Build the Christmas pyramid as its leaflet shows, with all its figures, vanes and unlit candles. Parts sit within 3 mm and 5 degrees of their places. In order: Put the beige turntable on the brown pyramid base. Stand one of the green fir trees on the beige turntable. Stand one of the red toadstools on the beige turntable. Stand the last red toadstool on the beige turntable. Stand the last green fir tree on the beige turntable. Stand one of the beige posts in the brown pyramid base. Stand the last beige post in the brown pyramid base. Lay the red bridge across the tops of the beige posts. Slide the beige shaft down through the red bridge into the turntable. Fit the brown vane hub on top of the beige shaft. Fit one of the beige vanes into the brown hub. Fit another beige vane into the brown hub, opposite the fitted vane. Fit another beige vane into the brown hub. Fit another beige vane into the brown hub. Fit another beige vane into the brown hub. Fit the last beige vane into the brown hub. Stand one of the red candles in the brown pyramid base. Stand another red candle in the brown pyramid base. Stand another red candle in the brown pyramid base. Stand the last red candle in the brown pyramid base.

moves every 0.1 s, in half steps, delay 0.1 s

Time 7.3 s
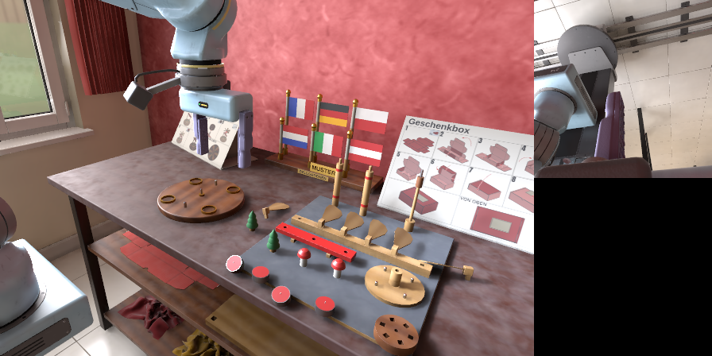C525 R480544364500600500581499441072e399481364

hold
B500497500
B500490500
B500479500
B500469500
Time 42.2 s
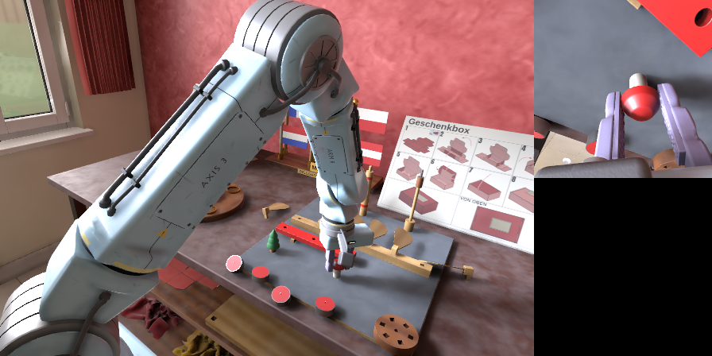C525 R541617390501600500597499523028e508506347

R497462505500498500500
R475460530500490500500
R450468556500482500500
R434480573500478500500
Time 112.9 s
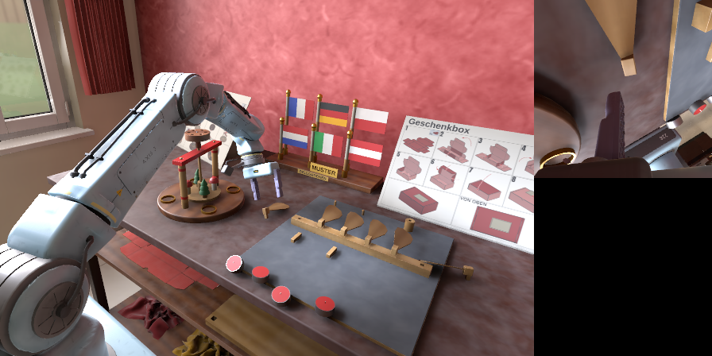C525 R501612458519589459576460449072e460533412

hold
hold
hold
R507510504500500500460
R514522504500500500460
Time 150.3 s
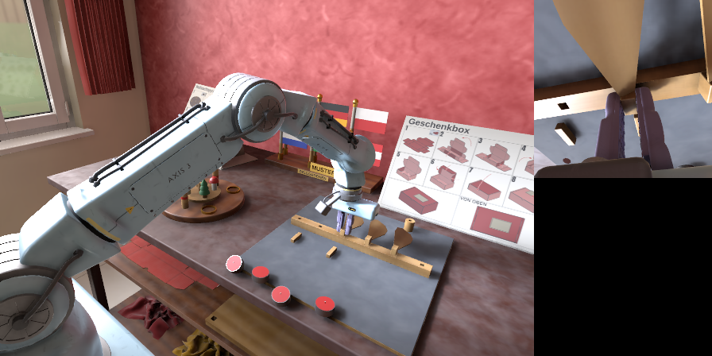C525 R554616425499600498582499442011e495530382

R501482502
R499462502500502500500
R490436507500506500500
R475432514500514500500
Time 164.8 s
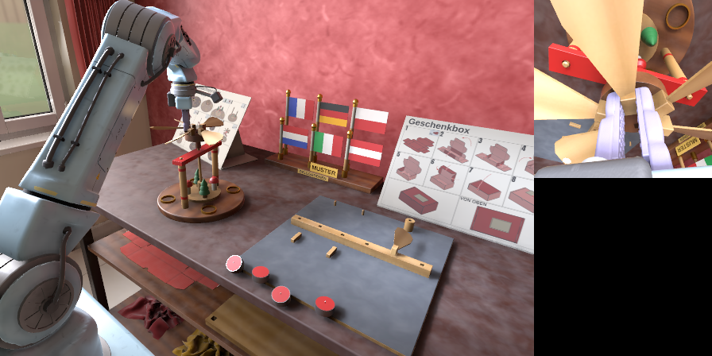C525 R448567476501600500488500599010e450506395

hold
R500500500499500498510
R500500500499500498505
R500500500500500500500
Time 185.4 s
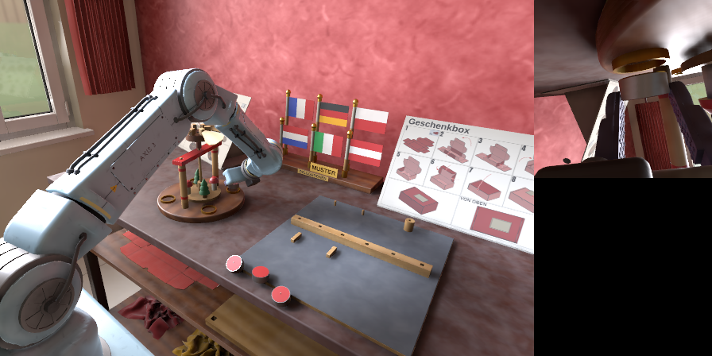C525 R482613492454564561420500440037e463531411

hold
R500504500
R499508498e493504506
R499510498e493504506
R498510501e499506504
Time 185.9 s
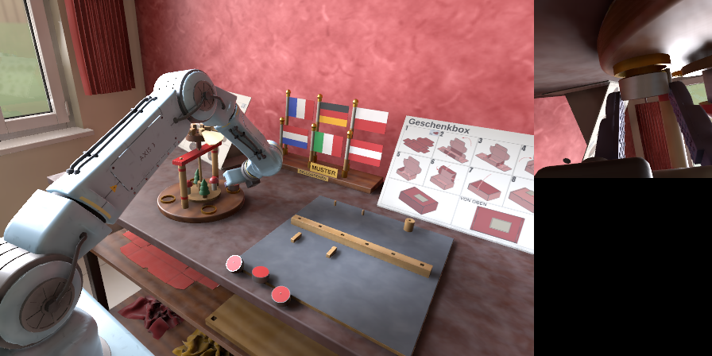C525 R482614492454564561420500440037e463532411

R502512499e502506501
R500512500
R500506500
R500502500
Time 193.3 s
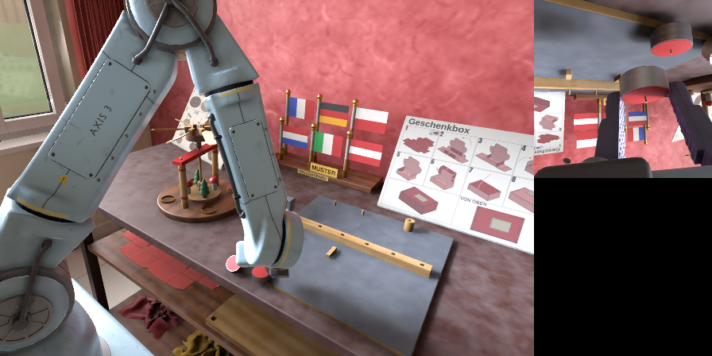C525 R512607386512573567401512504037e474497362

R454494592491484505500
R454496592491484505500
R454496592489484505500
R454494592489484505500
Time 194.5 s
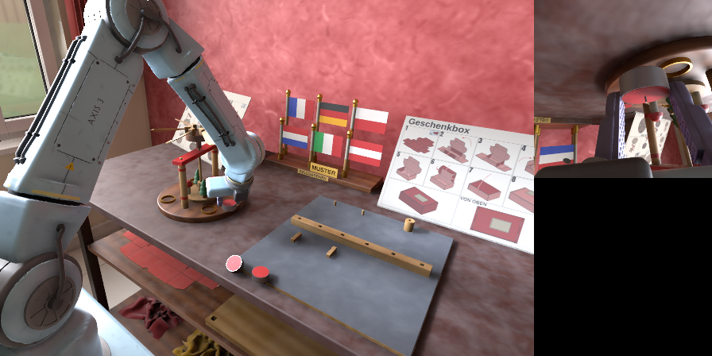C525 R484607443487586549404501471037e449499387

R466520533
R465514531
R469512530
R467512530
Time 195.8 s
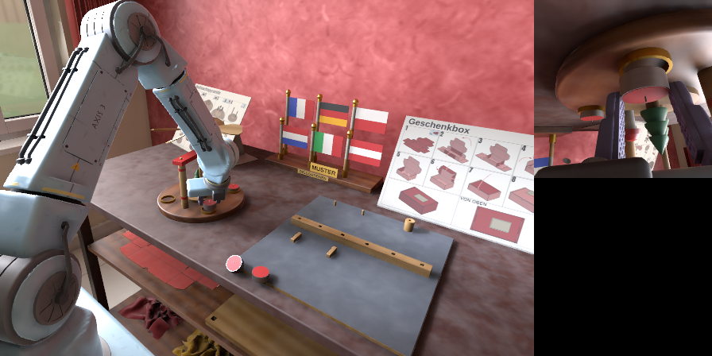C525 R469614457487586549404501471037e442505397

R494506500
R498508501
R500512500
R500514500
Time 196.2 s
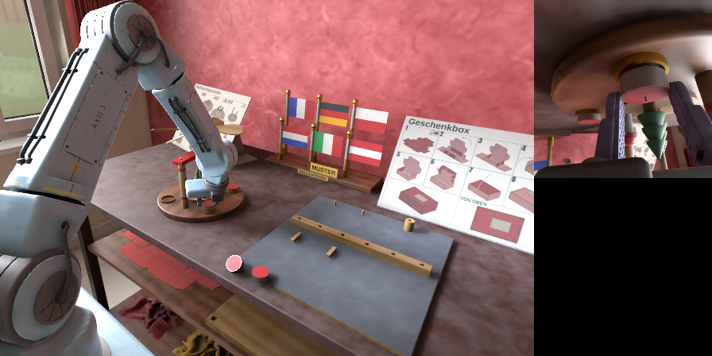C525 R468615457486587548404501471037e441506398

hold
hold
R500500500
hold
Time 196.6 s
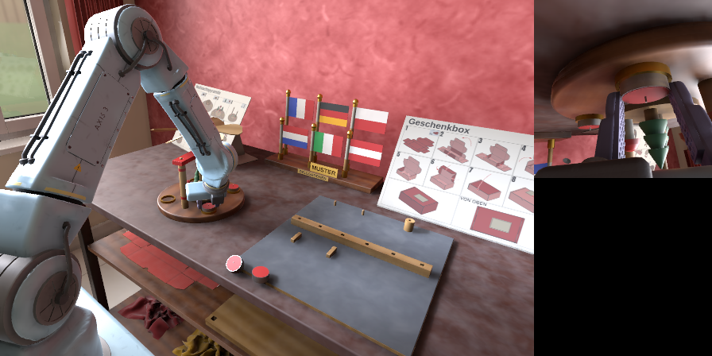C525 R468617457486587548404501471037e442507399

R500500500500500500506
hold
hold
hold
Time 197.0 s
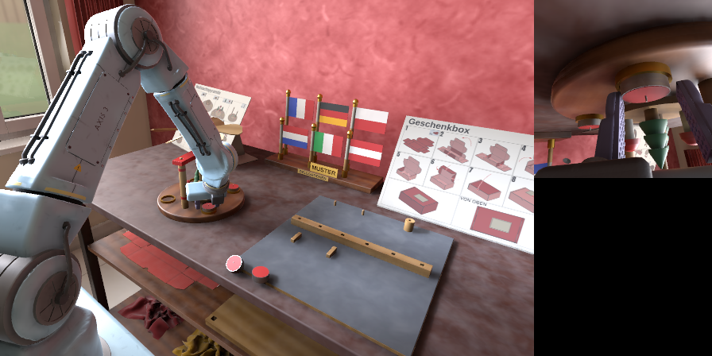C525 R468617457486587548404501471043e442507399

hold
R502500501
R504496501
R504484501
R500474500
R500482500
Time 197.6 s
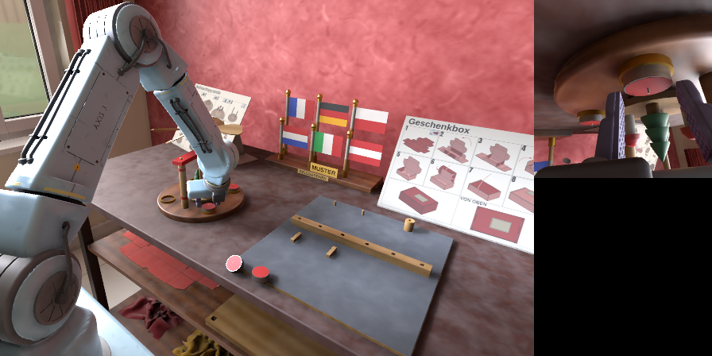C525 R468615458486587548404501471043e442506398

R500494500
hold
hold
R515494487500500500507
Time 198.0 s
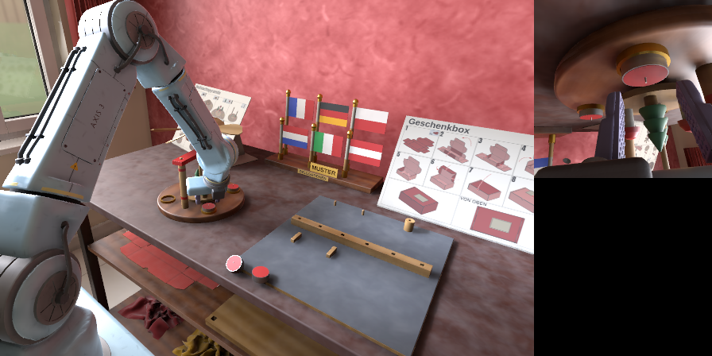C525 R468613457486587548404501471043e441505397

R530488475
R545482460
R553476452
R553466453
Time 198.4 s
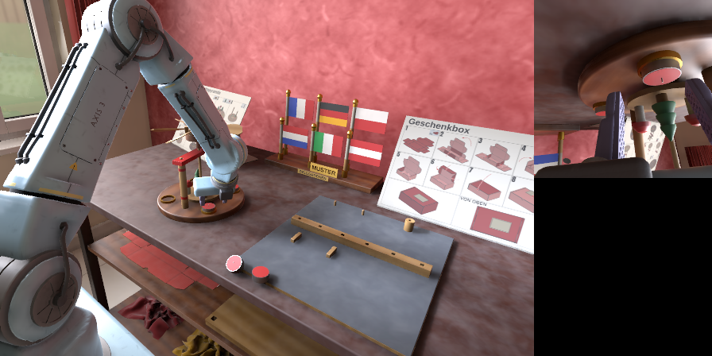C525 R476610451486587548404501471050e444503394

R547460455500498500500
R542468444496480501500
R541482426494462502500
R544498414497452505500
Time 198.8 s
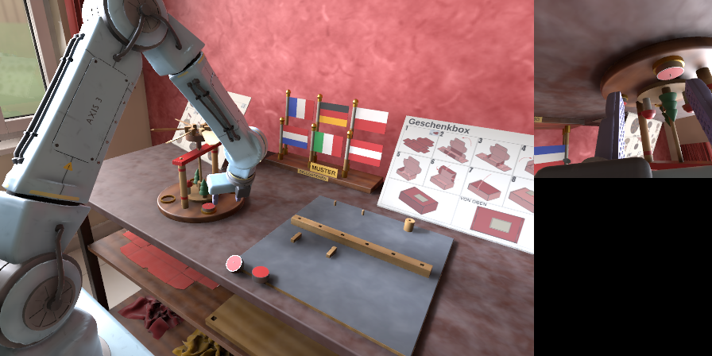C525 R486603439481587545408500461050e449498386

R545508410500448506500
R548514407500446508500
R546516408503448510500
R546516408507448510500
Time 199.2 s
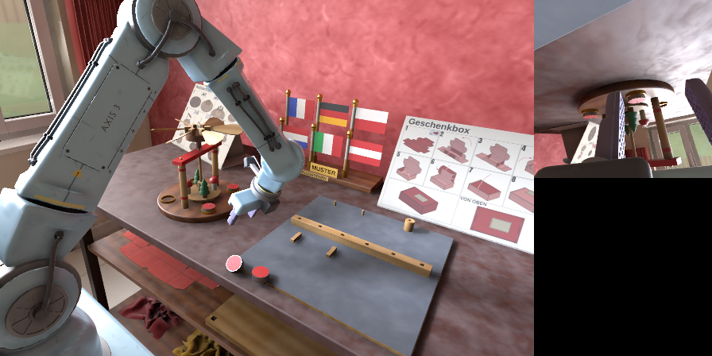C525 R496604419462586534429497429050e463500379

R546514408508448512500
R547514410510450514500
R543516417512456513500
R528522444509470510500
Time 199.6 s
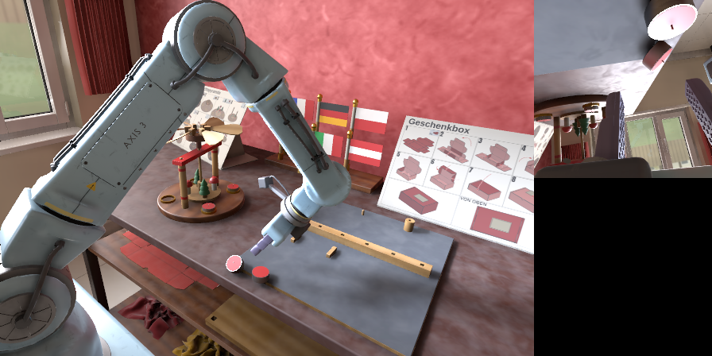C525 R506607398443579522461498408050e480506372

R511526474504486505500
R504520491501494502500
hold
hold
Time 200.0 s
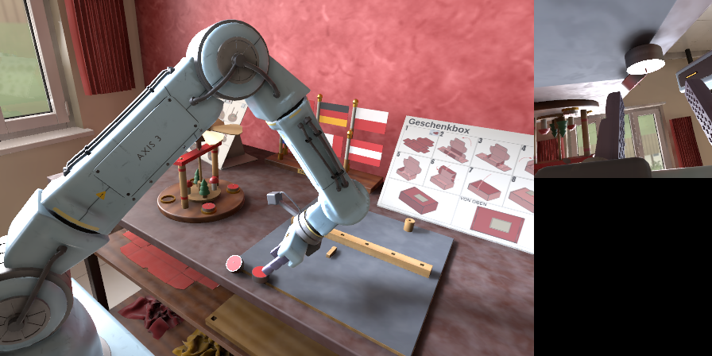C525 R509612392438577518472500404050e488511369

hold
R492510502502502499500e496502509
R482520503
R478526504
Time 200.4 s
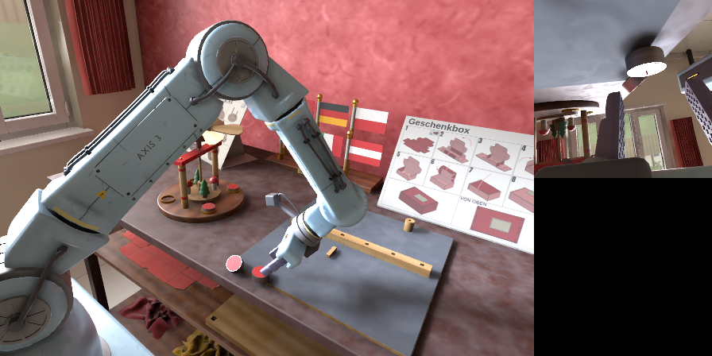C525 R507613392439577519471501404050e488512370

R478526502
R482524501
R485518500
hold
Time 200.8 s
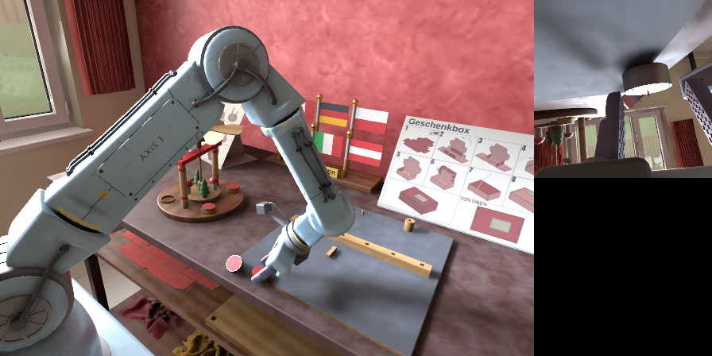C525 R503618393439577519471501404050e488513372

R498502499
hold
hold
R500500500501500502486
hold
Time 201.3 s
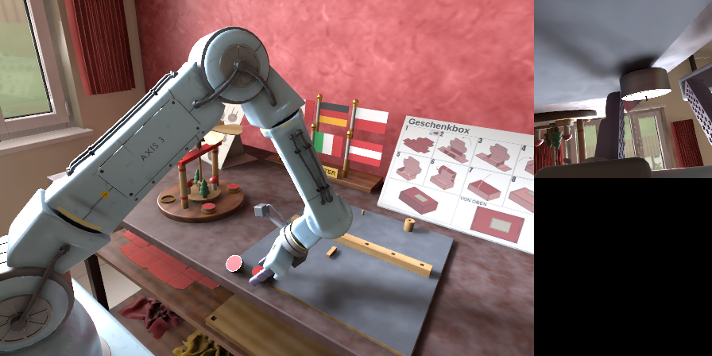C525 R502619393439577519471501404050e488513372

hold
hold
R499500498499500498496
R495498491
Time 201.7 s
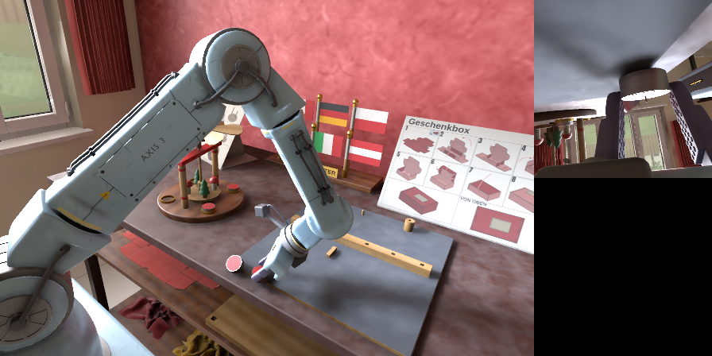C525 R502619393438576519471501404037e489514372

R489496484500500500500
R486494481
R486486481
R488460489499496498500
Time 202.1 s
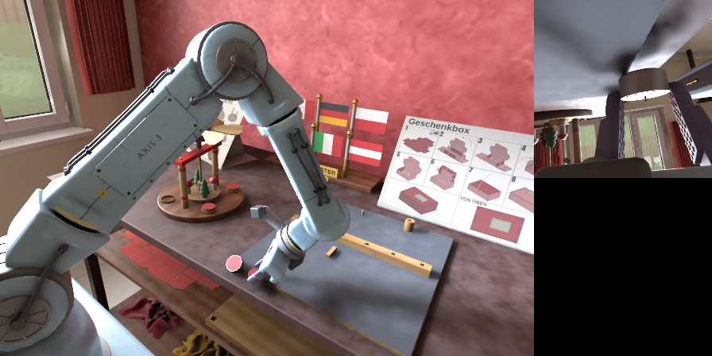C525 R500618389438576519471501404037e488512371

R488434501498490494500
R469430515498468484500
R449442527497446476500
R433450536498430484500
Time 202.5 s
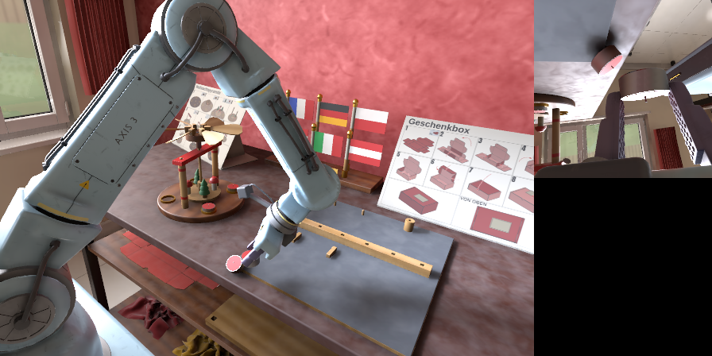C525 R495605391443582508488502401037e477502369

R426454540498422494500
R427456542500422500500
R427456542500420500500
R427456542500420500500
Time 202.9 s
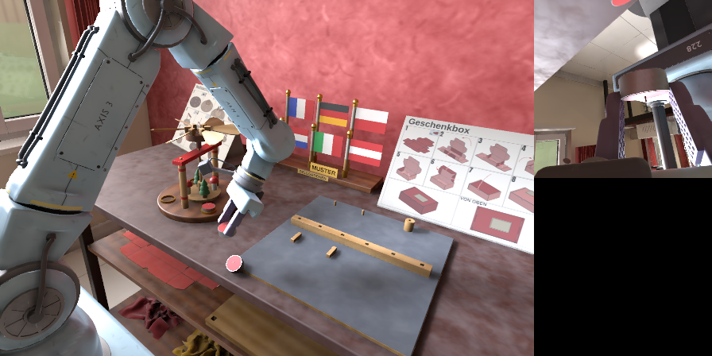C525 R479595400453585477545501411037e462495372

R427458542498422501500
R429456543498422501500
R429456543500422500500
R432456545500420500500
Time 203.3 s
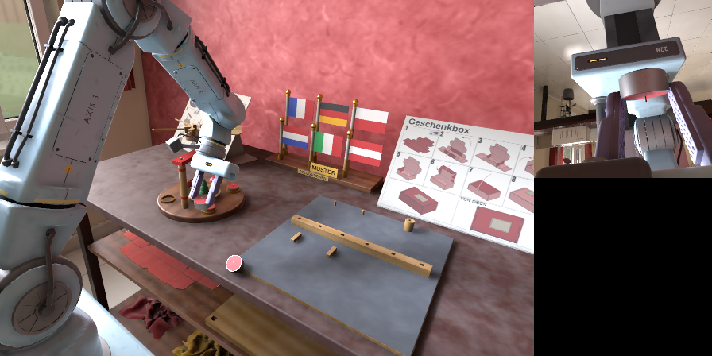C525 R463585409476585453588500453037e450492375

R430456545500420500500
R432458547500422500500
R433458548500422500500
R431460551500422500500
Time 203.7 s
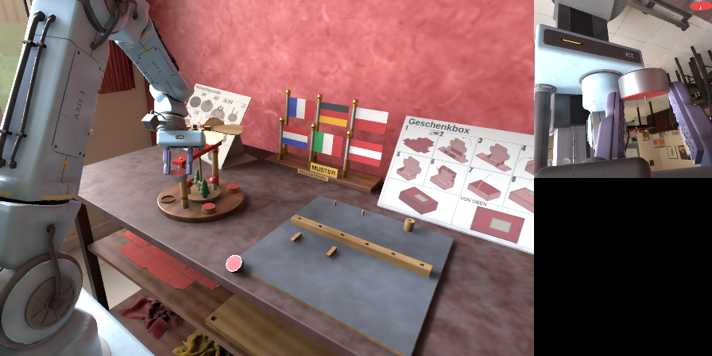C525 R448575420508585448599499513037e439490377

R431466551500422500500
R431480549498422499500
R437502547494428495500
R450536537490444488500
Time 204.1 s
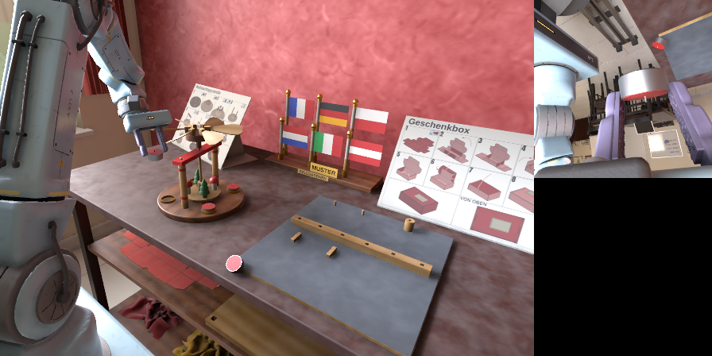C525 R433569431537584460574499567037e429491380

R466566526487460483500
R484582515492478488500
R495586504498492494500
R499586498
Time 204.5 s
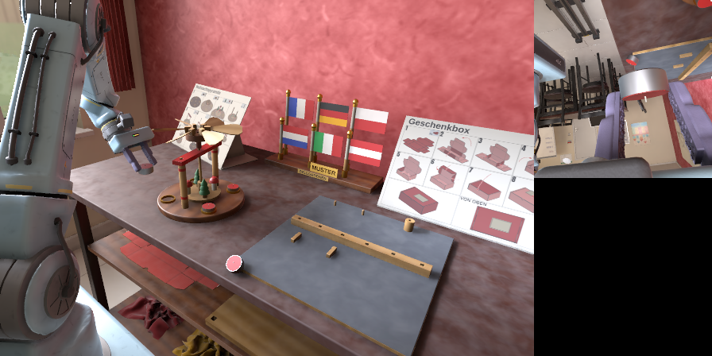C525 R427584436555577466554498584037e423498391

R501586502
R501582510
R501572518
R503554532
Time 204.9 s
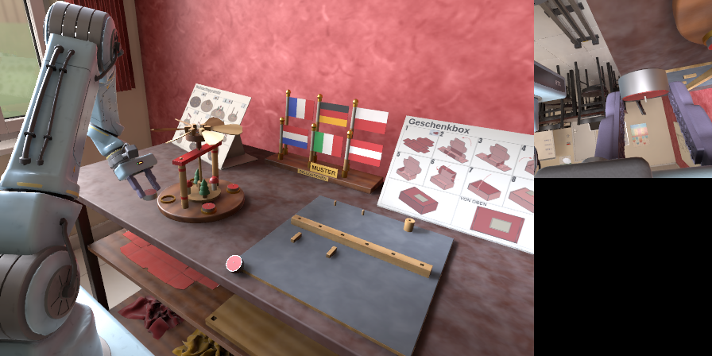C525 R427602438555577466554498584037e423506401

R504536543
R505524546
R503514547
R503510547
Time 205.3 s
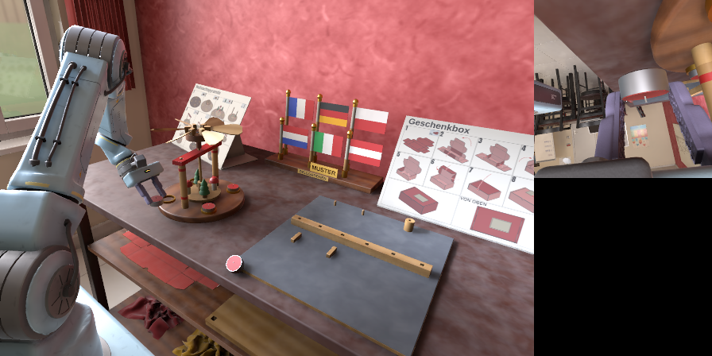C525 R428610447554577466555498584037e423515409

R505510546
R505512546
R505512546
R503510541
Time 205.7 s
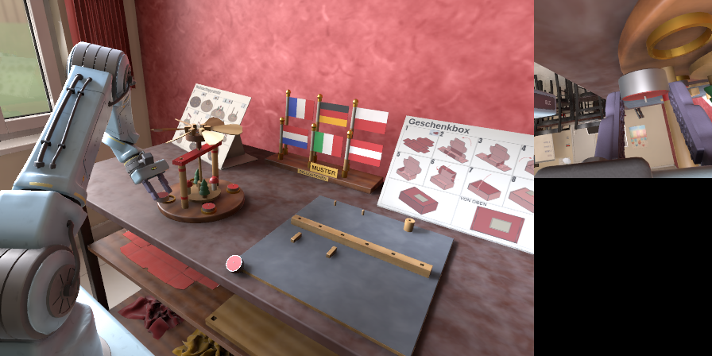C525 R429612458554577466555498584037e421522414

R504508534500498500500
R502504520
hold
hold
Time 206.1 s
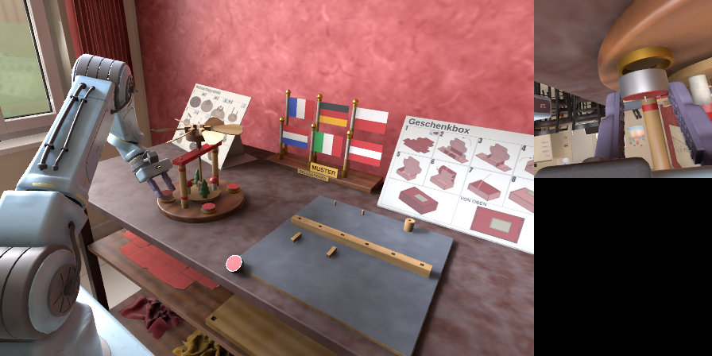C525 R429613464555577467554498584037e420527418

hold
R501502504
R504506507
R504508505
R502508501
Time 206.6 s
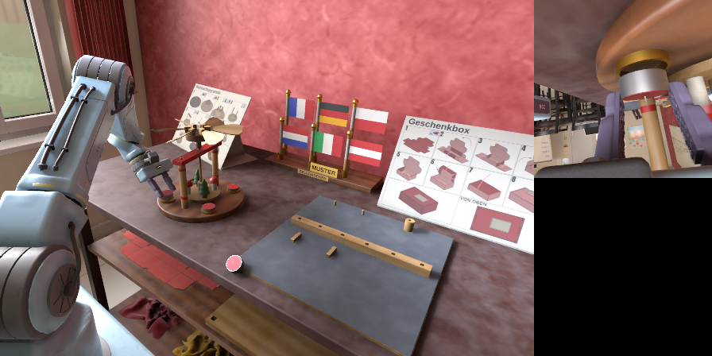C525 R430614464555577467554498584037e420528418

R500510500
R500514500
hold
hold
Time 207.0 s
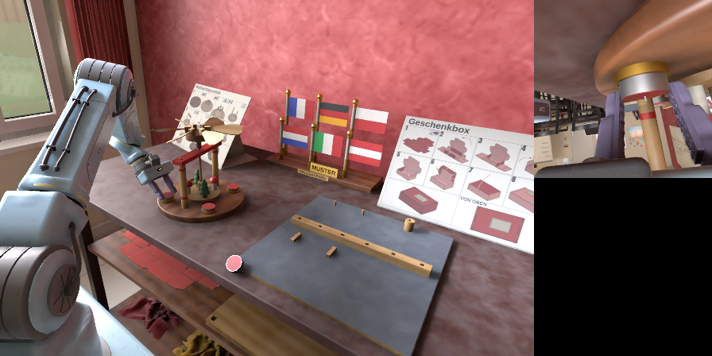C525 R430616465555577467554498584037e420530419

hold
R500502500500500500510
R500502500500500500506
hold
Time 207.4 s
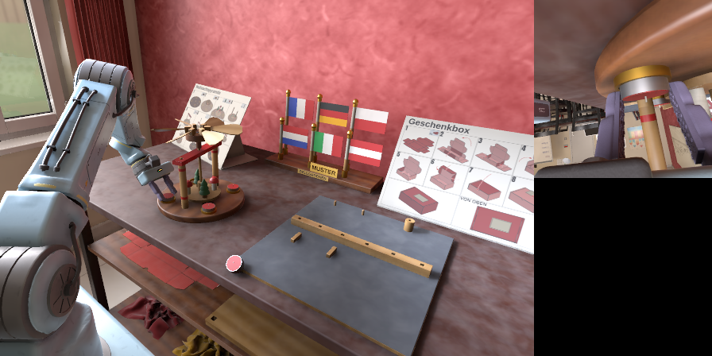C525 R430617465555577467554498584040e420530419

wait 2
R499498498
R497490497
R498478499
R500476500
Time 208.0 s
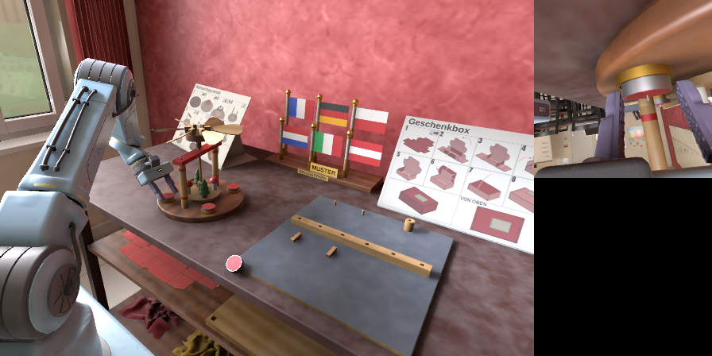C525 R430616464555577467554498584043e420529419

hold
hold
R500500500
hold
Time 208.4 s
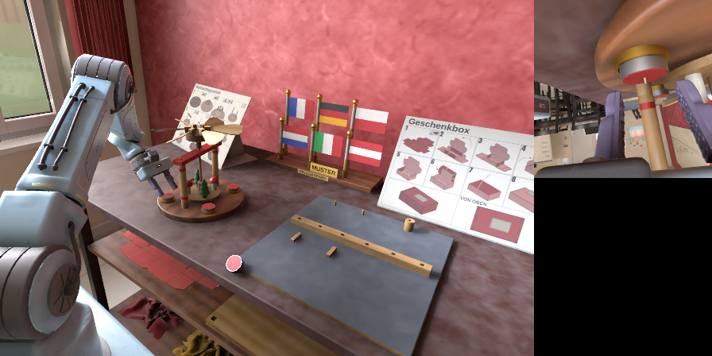C525 R430613464555577467554498584043e420527418

R499496488500500500507
R497494468
R495488445
R494484427e515450466
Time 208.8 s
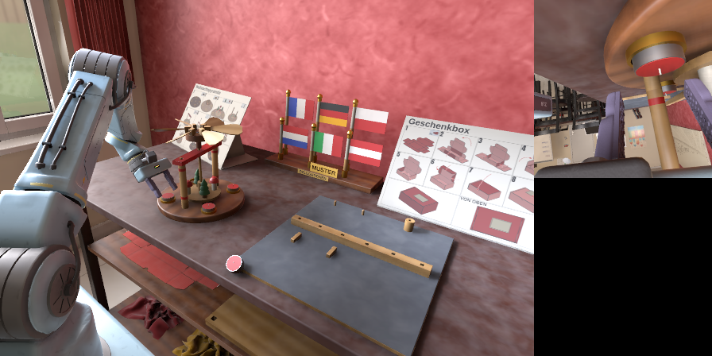C525 R429612459555577467554498584050e421525416

R493482417
R494482412
R492472423
R494454441
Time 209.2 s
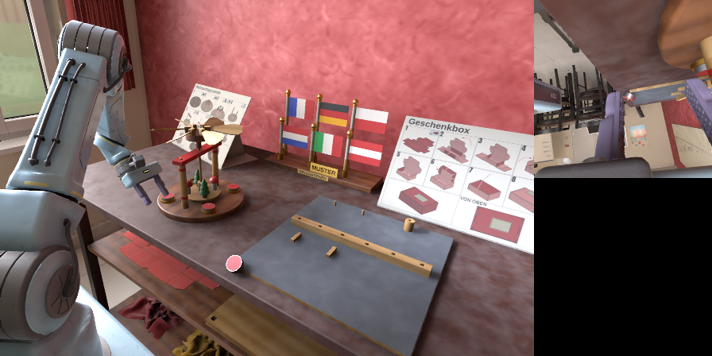C525 R427608441555577467554498584050e423513407

R497432461
R499408484
R501396498500502500500
R503392497500504500500
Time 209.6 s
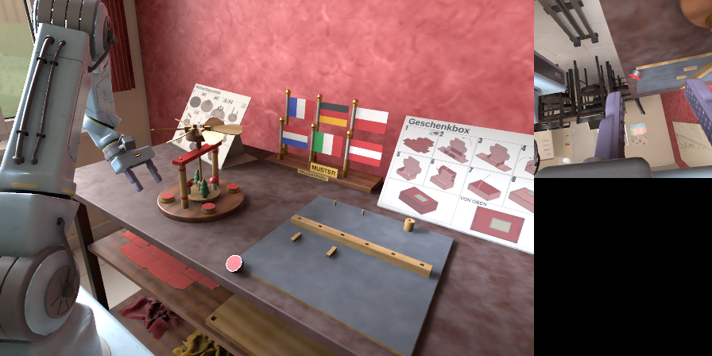C525 R427591434555577467554498584050e423501396

R519400488504512499500
R544420473508526500500
R567450458513540501500
R580486446516550498500
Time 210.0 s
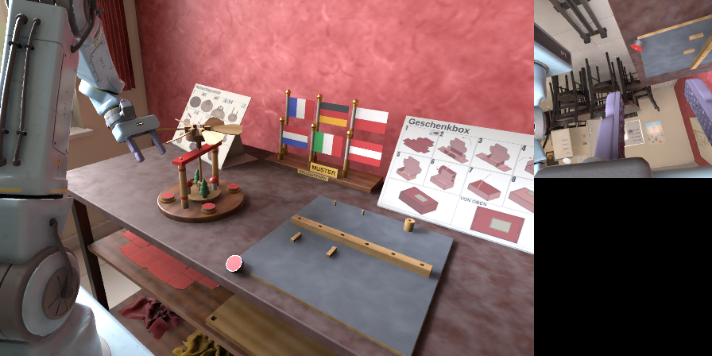C525 R433571430550579463565494575050e424492382

R585514442515554496500
R588530444513554494500
R587534442510554493500
R584536445508554491500
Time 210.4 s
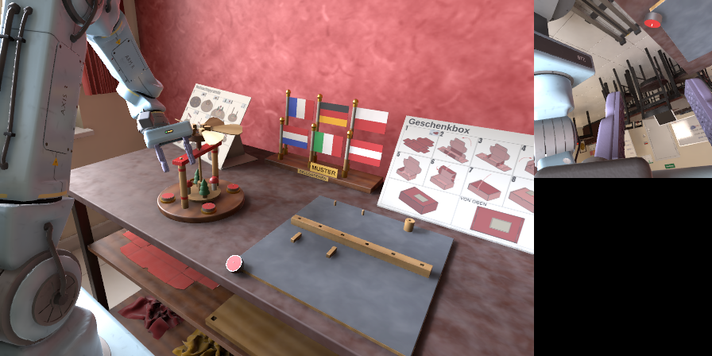C525 R452575417536582455589484542050e432488373

R582538445508552491500
R577542449505548490500
R566548454502542491500
R554556464500534492500
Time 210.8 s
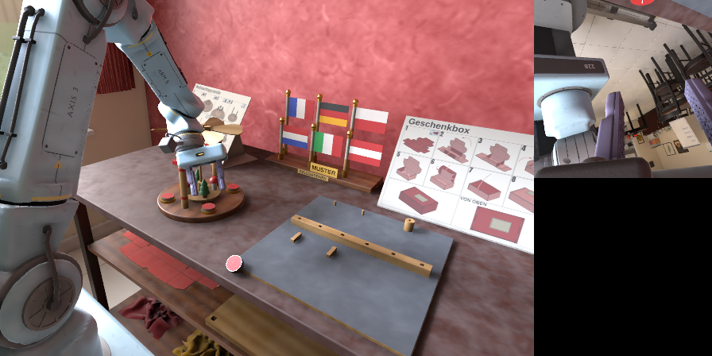C525 R469584405522582447597477504050e440488373

R542558473500526494500
R530560481501518496500
R521562486499514496500
R514558490499508496500
